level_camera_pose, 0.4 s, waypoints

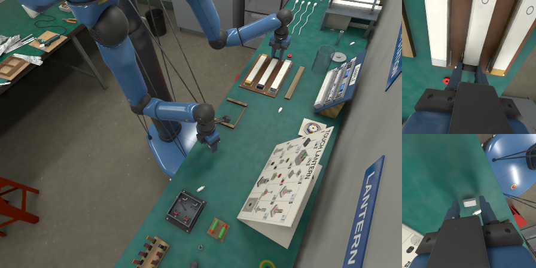R -65 871 510, 0 100 0, -59 0 81, 48. L 312 875 1044, 0 100 0, -87 0 50, 32. Base. Camera 908, -10 83 55, 99 12 0
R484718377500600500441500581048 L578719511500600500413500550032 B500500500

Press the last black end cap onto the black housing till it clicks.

L577723511500600500413500550024
